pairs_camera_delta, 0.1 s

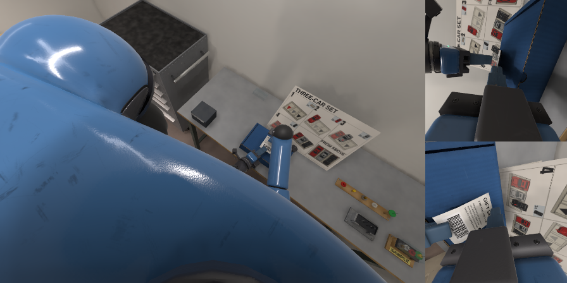R 343 -24 847, 26 3 96, 56 -82 -12, 0. L 273 44 829, 79 -48 38, -11 50 86, 0. Base. Camera 887, 0 -38 -93

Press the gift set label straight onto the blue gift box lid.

R: position x=+0 y=+10 z=+22 rotation rx=+0.0 ry=+0.2 rz=+0.5 grip=+1 | L: position x=+1 y=+4 z=+15 rotation rx=-0.1 ry=-0.1 rz=+0.0 | base forward=+0 left=+0 turn_left=+0.0
